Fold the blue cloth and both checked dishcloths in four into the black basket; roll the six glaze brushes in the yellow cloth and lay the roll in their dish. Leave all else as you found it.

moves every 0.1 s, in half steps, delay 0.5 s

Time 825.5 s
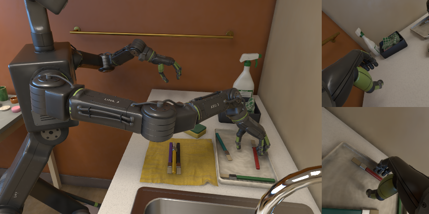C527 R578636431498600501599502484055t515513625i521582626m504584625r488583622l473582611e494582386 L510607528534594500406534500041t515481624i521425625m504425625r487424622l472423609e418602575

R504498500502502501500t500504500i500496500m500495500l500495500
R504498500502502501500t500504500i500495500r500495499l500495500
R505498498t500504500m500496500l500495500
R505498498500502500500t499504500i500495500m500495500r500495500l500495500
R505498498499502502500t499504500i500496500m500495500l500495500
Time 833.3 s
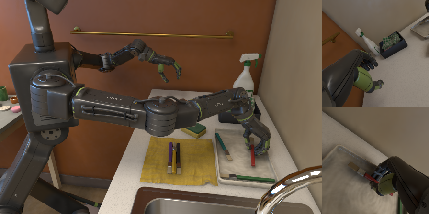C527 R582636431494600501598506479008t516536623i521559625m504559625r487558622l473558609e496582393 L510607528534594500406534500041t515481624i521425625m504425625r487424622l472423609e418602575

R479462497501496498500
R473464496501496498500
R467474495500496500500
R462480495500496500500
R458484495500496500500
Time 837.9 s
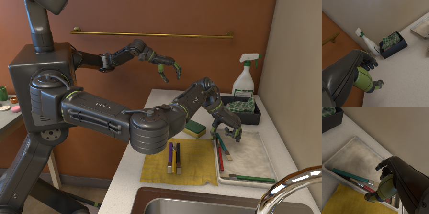C527 R557628434498600500599502489050t515502624i515592625m506543574r490541566l479539560e490581372 L510607528534594500406534500041t515481624i521425625m504425625r487424622l472423609e418602575

R513508506
R502500501
hold
hold
R498498499
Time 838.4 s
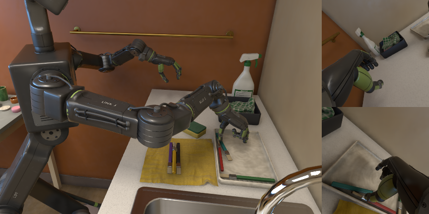C527 R565632438499600500599501488050t515502624i515592625m506544574r490540566l479539560e493582381 L510607528534594500406534500041t515481624i521425625m504425625r487424622l472423609e418602575

R501502498
R504504497499500497500
R501504498
R498504499500500500500
R496504498
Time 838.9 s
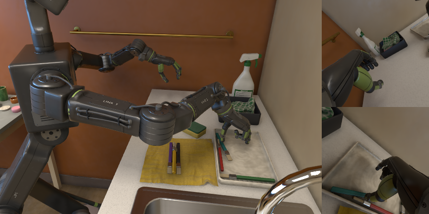C527 R568634440500600500599500487050t515502624i515592625m506544574r490540566l479539560e493583383 L510607528534594500406534500041t515481624i521425625m504425625r487424622l472423609e418602575

R498504499
R498504499
R497504501
R498504499
R498504499
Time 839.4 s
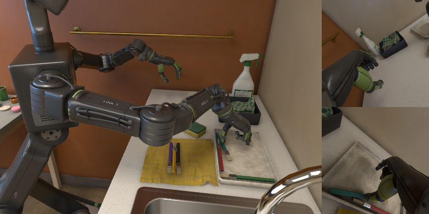C527 R569635439501600500599499487050t515502624i515592625m506544574r490540566l479539560e493583383 L510607528534594500406534500041t515481624i521425625m504425625r487424622l472423609e418602575

R498504499
R498498499
hold
hold
hold
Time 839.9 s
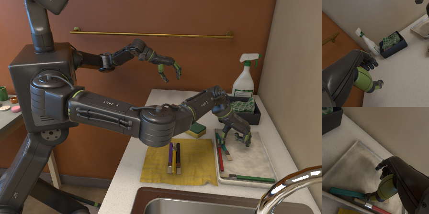C527 R569637439500600500599500487050t515502624i515592625m506544574r490540566l479539560e493584383 L510607528534594500406534500041t515481624i521425625m504425625r487424622l472423609e418602575

hold
hold
R496498500
hold
R498500499
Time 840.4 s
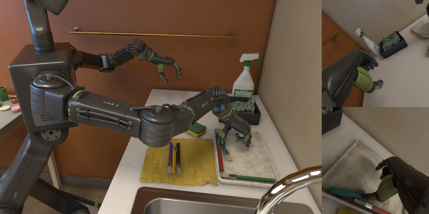C527 R569637439500600500599500487051t515501624i515592625m506544574r490540566l479539560e493584383 L510607528534594500406534500041t515481624i521425625m504425625r487424622l472423609e418602575

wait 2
R500502500
R503502499
R504500497
R505500498
R507500499t500503500
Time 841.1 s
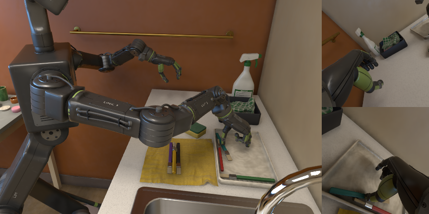C527 R569637439500600500599500487051t515502624i515592625m506544574r490540566l479539560e493584383 L510607528534594500406534500041t515481624i521425625m504425625r487424622l472423609e418602575

R508500497
R508500497t500504500
R510500498t501505501
R510500498
R511500496
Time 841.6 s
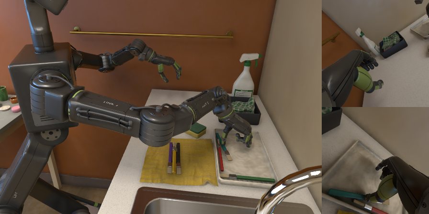C527 R569638439500600500599500487053t515500624i515592625m506544574r490540566l479539560e493585384 L510607528534594500406534500041t515481624i521425625m504425625r487424622l472423609e418602575

R510500498
R510498498t499499500
R508498497t499498499
R508498497
R507498499t500498500
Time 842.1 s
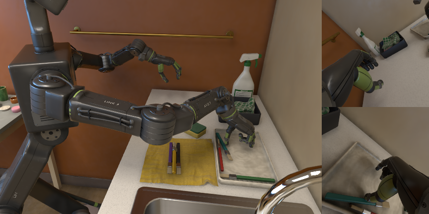C527 R572637439500600500599500487050t515503624i515592625m506544574r490540566l479539560e494585386 L510607528534594500406534500041t515481624i521425625m504425625r487424622l472423609e418602575

R507498499
R507500499
R505500498
hold
hold
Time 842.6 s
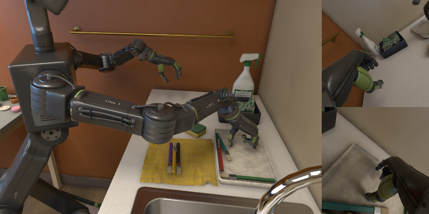C527 R576638438500600500599500487050t515503624i515592625m506544574r490540566l479539560e494585388 L510607528534594500406534500041t515481624i521425625m504425625r487424622l472423609e418602575

hold
R491480500t500496500i500504500
R484466501
R477470502
R470484503
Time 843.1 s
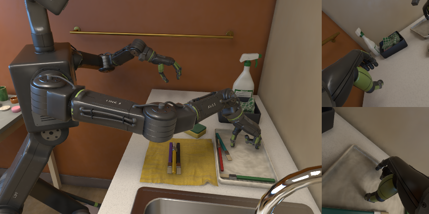C527 R578639438500600500599500487051t515502625i515592625m506544574r490540566l479539560e495585389 L510607528534594500406534500041t515481624i521425625m504425625r487424622l472423609e418602575

R462490506
R455492505
R454494504
R454496504
R455498505
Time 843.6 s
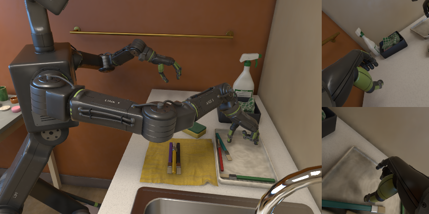C527 R574634439501600500599499487057t515498625i515596625m506544574r490540566l479539560e494583387 L510607528534594500406534500041t515481624i521425625m504425625r487424622l472423609e418602575

R455498505
R457498506e494494484
R457498506
R457498506
R458500504
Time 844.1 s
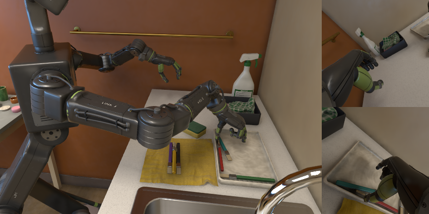C527 R562633440501600500599499487057t515497625i515596625m506544574r490540566l479539560e492584380 L510607528534594500406534500041t515481624i521425625m504425625r487424622l472423609e418602575

R463506502
R467510504
R479508501
hold
hold
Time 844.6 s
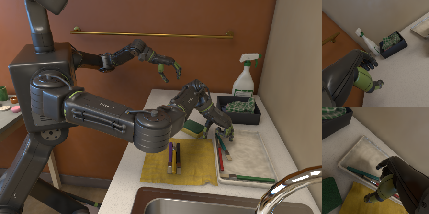C527 R551633442501600500599499487057t515497625i515596625m506544574r490540566l479539560e491583376 L510607528534594500406534500041t515481624i521425625m504425625r487424622l472423609e418602575

hold
hold
hold
R499498502
hold
hold
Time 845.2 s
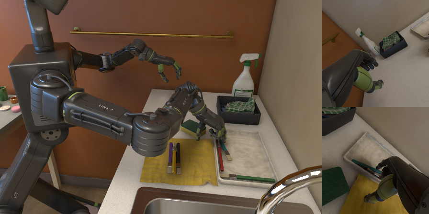C527 R545635442500600500599500487057t515497625i515596625m506544574r490540566l479539560e490585374 L510607528534594500406534500041t515481624i521425625m504425625r487424622l472423609e418602575

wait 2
R496502498
R495504497
R496504498
R498504499
R497506501
R497506501
R498504499
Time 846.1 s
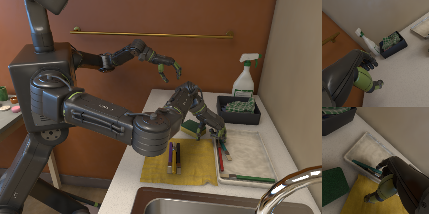C527 R545635443500600500599500487057t515497625i515596625m506544574r490540566l479539560e490585374 L510607528534594500406534500041t515481624i521425625m504425625r487424622l472423609e418602575

R498504499
R498506499
R498498499
hold
hold
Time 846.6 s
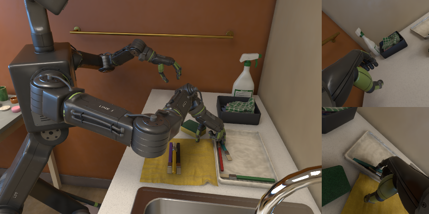C527 R545637443500600500599500487057t515497625i515596625m506544574r490540566l479539560e490586374 L510607528534594500406534500041t515481624i521425625m504425625r487424622l472423609e418602575

hold
hold
hold
Rt500498500i500502501
R494500499i500503500
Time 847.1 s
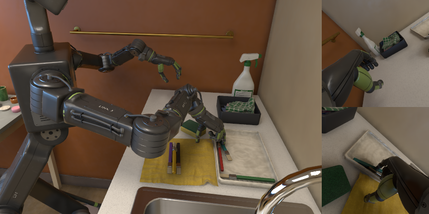C527 R545638443500600500599500487057t515497625i515596625m506544574r490540566l479539560e490586374 L510607528534594500406534500041t515481624i521425625m504425625r487424622l472423609e418602575

R491500500499500497500t500496500i500504500
R491502500500502496500i501503499
R492502498500500496500t500495499i501507498
R494502499500500496500i501507498
R494502499498500495500t500496499i500508497
R494500499498500495500t500497499i500507497
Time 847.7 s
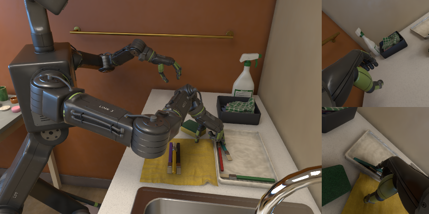C527 R545638443501600500599499487060t515495625i515598626m506544574r490540566l479539560e490586374 L510607528534594500406534500041t515481624i521425625m504425625r487424622l472423609e418602575

R495500502500500496500i500504498
Ri500501500
R497498501501500498500
R498500499i499500500
R499500497
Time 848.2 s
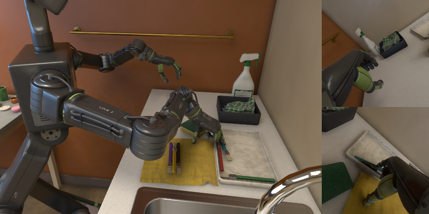C527 R543639443506600499599494487070t515489623i516605624m506544574r490540566l479539560e489587373 L510607528534594500406534500041t515481624i521425625m504425625r487424622l472423609e418602575

R501498498i500499500
R503500499
R505500498
R507500499
R508500497
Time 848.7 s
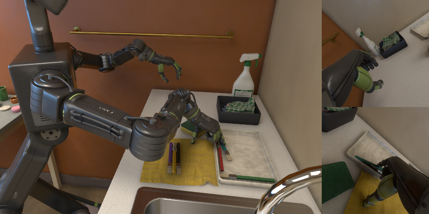C527 R543639443507600499599492487072t515488623i515606623m506544574r490540566l479539560e489588373 L510607528534594500406534500041t515481624i521425625m504425625r487424622l472423609e418602575

R508500497
R508500497
R509498500
R510498498
R510498498
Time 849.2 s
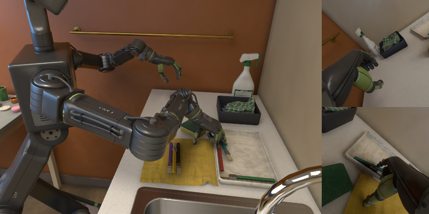C527 R545640443508600499599492487072t515488623i515606623m506544574r490540566l479539560e489588373 L510607528534594500406534500041t515481624i521425625m504425625r487424622l472423609e418602575

R508498497
R508498497
R510500498
R509500500
R507498499
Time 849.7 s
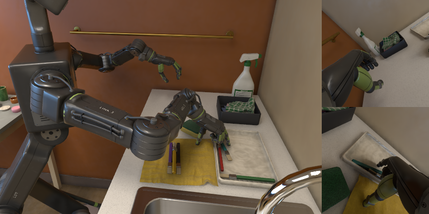C527 R548640442507600499599493487071t515488623i515606623m506544574r490540566l479539560e490588374 L510607528534594500406534500041t515481624i521425625m504425625r487424622l472423609e418602575

R508498497
hold
R500498500
hold
hold
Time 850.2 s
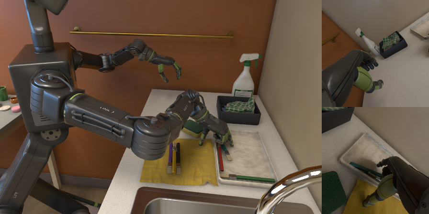C527 R551640442507600499599493487071t515488623i515606623m506544574r490540566l479539560e490588375 L510607528534594500406534500041t515481624i521425625m504425625r487424622l472423609e418602575

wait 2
R498480499499500502500
R502462496
R505462494501500503500
R511474487500500504500
R517484477
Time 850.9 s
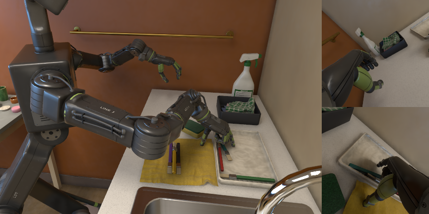C527 R552640442507600499599493487071t515488623i515606623m506544574r490540566l479539560e490588375 L510607528534594500406534500041t515481624i521425625m504425625r487424622l472423609e418602575

R524486469
R524492467502500501500
R524496467
R524498467
R524498469499498502500
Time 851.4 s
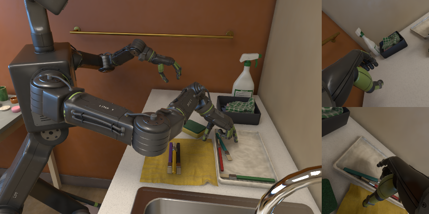C527 R554634440505600499599495487071t515488623i515605623m506544574r490540566l479539560e490585375 L510607528534594500406534500041t515481624i521425625m504425625r487424622l472423609e418602575

R524498469
R526498468
R525500472e499494497
R520500476
R517508479
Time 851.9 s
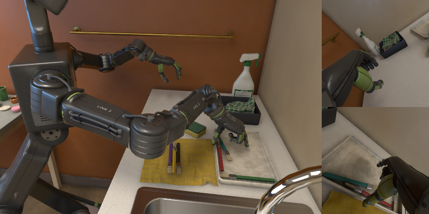C527 R562632431504600500599496487071t515488623i515605623m506544574r490540566l479539560e489584371 L510607528534594500406534500041t515481624i521425625m504425625r487424622l472423609e418602575

R512518484
R506514492
hold
hold
hold
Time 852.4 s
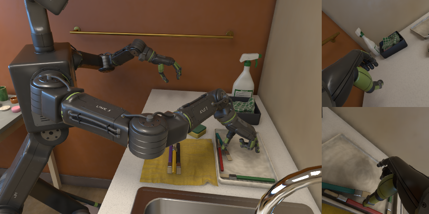C527 R569633423503600499599497488071t515488623i515605623m506544574r490540566l479539560e489583370 L510607528534594500406534500041t515481624i521425625m504425625r487424622l472423609e418602575

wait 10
R497500501500502500500
R499504502
R499506502
R498504499
R496504498502500501500
R496506498
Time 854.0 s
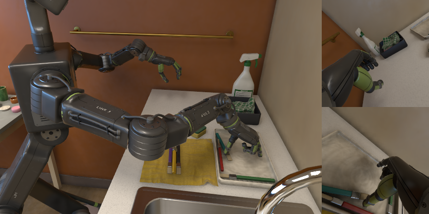C527 R570636422503600499599497488071t515488623i515605623m506544574r490540566l479539560e488584370 L510607528534594500406534500041t515481624i521425625m504425625r487424622l472423609e418602575

R497506501500500500500
R497504501
R497504501
R498504499
R498506499
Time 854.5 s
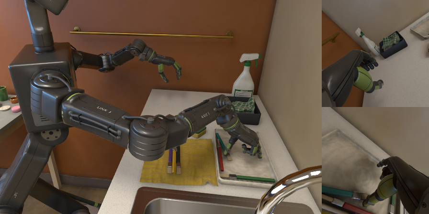C527 R570637422503600500599497487071t515488623i515605623m506544574r490540566l479539560e489585371 L510607528534594500406534500041t515481624i521425625m504425625r487424622l472423609e418602575

R497504501
R497502501
hold
Rt501500500
R498498499
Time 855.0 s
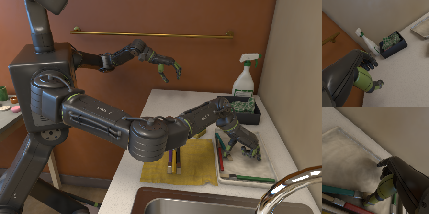C527 R570640422502600500599498487072t515488623i515605623m506544574r490540566l479539560e489586371 L510607528534594500406534500041t515481624i521425625m504425625r487424622l472423609e418602575

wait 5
Rt501503501i500498501
R500496500t501504501
R502496501t501506502i500496501
R504496502t501507502
R504496502t500506502i499496501
R505498503
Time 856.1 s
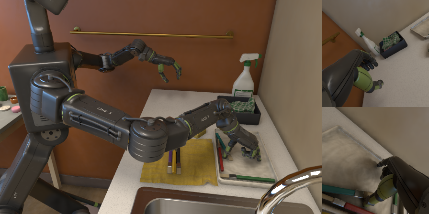C527 R570640422502600500599498487072t515487623i515605623m506544574r490540566l479539560e489587371 L510607528534594500406534500041t515481624i521425625m504425625r487424622l472423609e418602575

R505498504t500504501i500497501
R503498504t500505501i500494501m500500499r500500499l500500499
R504498502t500508502i500491502m500500497r500500497l500500497
R504498502t500510502i500490502l501500497
R503498504t501510502i501492501m500500497r500500497
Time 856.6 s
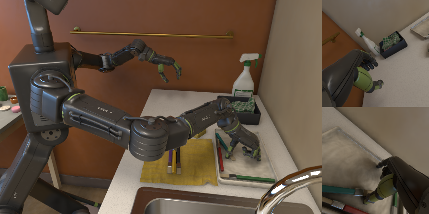C527 R571640422502600500599498487064t515493625i515600625m506544574r490540566l479539560e489586372 L510607528534594500406534500041t515481624i521425625m504425625r487424622l472423609e418602575

R505500504m500500497r500500497l501501498
R505500504i500497500m500500497l500500498
R505500504i500499500m500500497r500500497l500500498
R505500504m500500497l500500498
R505500504m500500497r500501497l500501498
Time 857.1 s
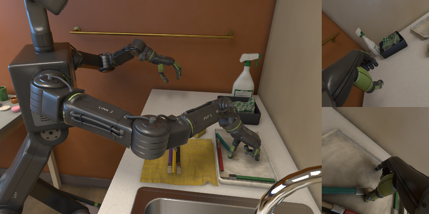C527 R573640423502600500599498487052t514499626i515589628m506544572r490540564l479539557e490587374 L510607528534594500406534500041t515481624i521425625m504425625r487424622l472423609e418602575

R503500504m500500497l500501498
R502500505t501504500m500500497r500501498l500501498
R504500506r500501498l500501498
R504500506m500501498
R504500506t501499500i500503499r500501499l500501499
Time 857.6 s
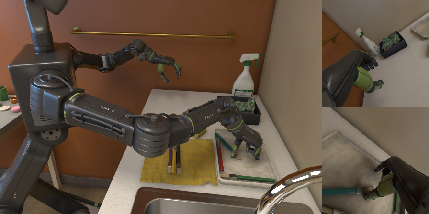C527 R575639424502600500599498487047t514502627i515585628m506544567r490540560l479540554e490587376 L510607528534594500406534500041t515481624i521425625m504425625r487424622l472423609e418602574

R505500504t501502500i500500499r500501499
R505500504t501504500i500498499r500501499
Rt501506500i500496500
Rt501507500i500496500
Rt501507500i500496500
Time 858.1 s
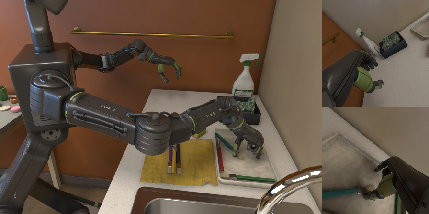C527 R576639425502600500599498487046t514503626i515585628m506545563r490542557l478542551e491587378 L510607528534594500406534500041t515481624i521425625m504425625r487424622l472423609e418602574

hold
Rt501505499i500497499
Rt501505499
Rt501502499i500501499
R496488498498496499500t500504499i500499497
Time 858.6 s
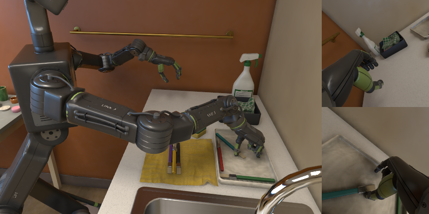C527 R577639426502600500599498487042t514506626i515582627m506545562r490543556l478542551e492587379 L510607528534594500406534500041t515481624i521425625m504425625r487424622l472423609e418602575

R496472498498490499500t500501500i500501498
R495470502500486500500t500502500i500499498
R491480505500484500500t500502500i500499498
R487488514500482500500t501493497i500503489m500498512r500498510l501497509
R483492523502482501500t501499490i500499485
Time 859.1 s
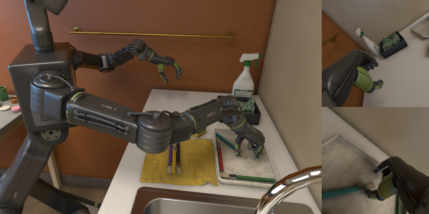C527 R577639426502600500599498487036t515511625i515579625m506545562r490543556l478542551e492587379 L510607528534594500406534500041t515481624i521425625m504425625r487424622l472423609e418602575

R478496527501480503500t501503483i501497488
R475496530499480502500t500506486i501492495
R477496529499480502500t500509491
R479496525500480500500t500509497i500495500
R480498524500480500500t501510499i501495500
